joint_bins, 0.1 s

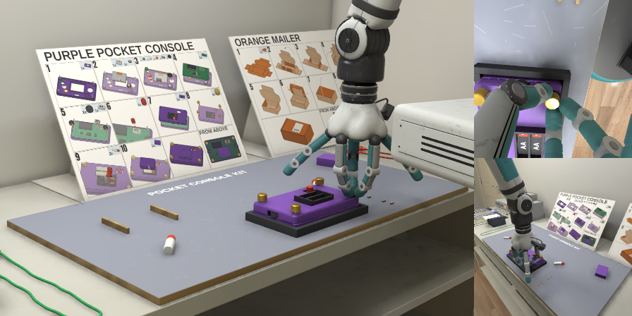R joints -17 20 139 0 21 -130, 387 102 60, 0 0 -100, -84 54 0, 13, tips 0 -15 147, 112 -36 130, 9 11 147, -7 12 147, -112 -36 129. Torso joints 709. Base. Camera -617 859 424, 86 -45 -25, -46 -89 2

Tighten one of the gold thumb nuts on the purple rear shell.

128 128 127 128 129 167 0 128 130 127 126 129 130 127 127 128 128 127 128 130 129 130 128 128 128 128
